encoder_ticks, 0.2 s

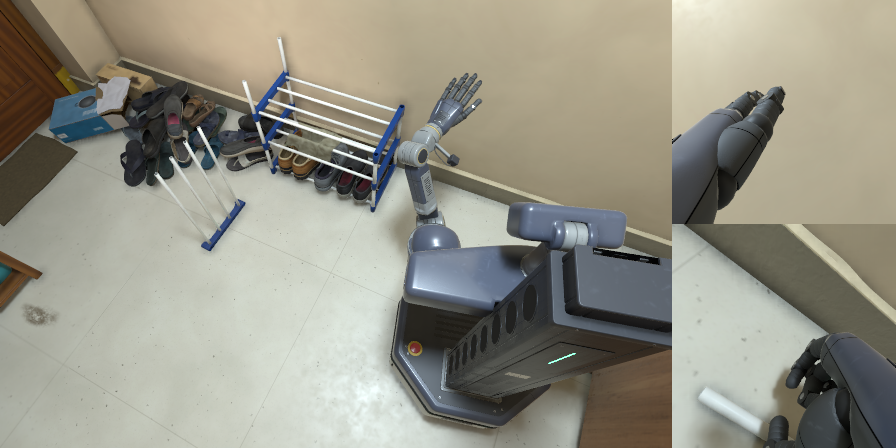R joints 37 17 22 54 27 -45 -58, 415 -502 56, 0 1 -100, 96 -28 0, 16, tips 17 25 106, 17 69 107, 6 43 75, -10 40 66, -22 39 59. L joints -2 48 23 114 42 -81 -26, 557 170 684, 74 -40 -54, -47 26 -84, 29, tips 55 -104 74, 27 -143 97, 4 -153 102, -18 -145 97, -40 -123 85. Torso joints 20. Base. Camera -363 313 1586, 46 15 -88, 21 -98 -5
2467,2240,2301,2664,2354,1535,1385,16,17,25,106,17,69,107,6,43,75,-10,40,66,-22,39,59,2024,2594,2307,3340,2526,1125,1749,29,55,-104,74,27,-143,97,4,-153,102,-18,-145,97,-40,-123,85,20,0,0,2048

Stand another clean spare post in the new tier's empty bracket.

2467,2241,2301,2664,2352,1536,1385,16,17,25,106,17,69,107,7,44,74,-10,41,65,-21,40,59,2024,2594,2307,3340,2526,1125,1749,29,55,-104,74,27,-143,97,4,-153,102,-18,-145,98,-40,-123,85,20,0,0,2048
